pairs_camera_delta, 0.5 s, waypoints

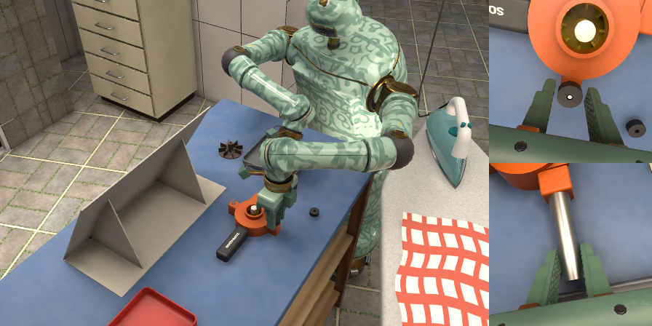R 84 52 1286, -31 93 18, -84 -36 41, 24. L 78 141 1139, 0 76 65, 57 -53 62, 33. Base. Camera 1722, 0 -76 -66

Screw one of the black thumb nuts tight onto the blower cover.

R: position x=+0 y=+0 z=+1 rotation rx=+0.2 ry=+0.4 rz=+0.5 grip=-23 | L: position x=+0 y=+0 z=+1 rotation rx=+0.1 ry=-45.3 rz=-38.6 | base forward=+0 left=+0 turn_left=+0.0
